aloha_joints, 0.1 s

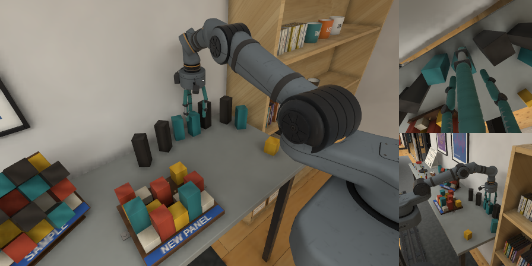R joints -13 24 66 40 -23 83 -48, 733 -67 106, 7 -1 -100, 22 -98 2, 72. Torso joints 832. Base. Camera 89 398 557, 65 -49 -57, -63 -77 -5
[-0.230, 0.426, 1.156, 0.702, -0.410, 1.442, -0.831, 0.56, 0.832, 0.000, 0.000, 0.000]

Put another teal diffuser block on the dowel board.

[-0.238, 0.437, 1.164, 0.702, -0.405, 1.432, -0.830, 0.56, 0.833, 0.000, 0.000, 0.000]
